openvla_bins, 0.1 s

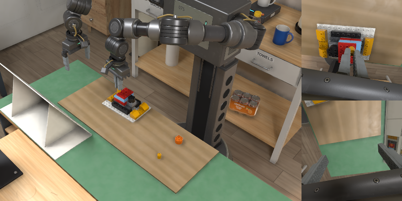R -328 -175 1666, -3 75 66, -63 50 -59, 110. L -141 -64 1631, -2 75 66, -67 -51 55, 8. Base. Camera 1172, 3 -75 -66

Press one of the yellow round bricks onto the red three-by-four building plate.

128 128 128 128 128 128 255 128 130 130 128 128 128 0 128 128 128
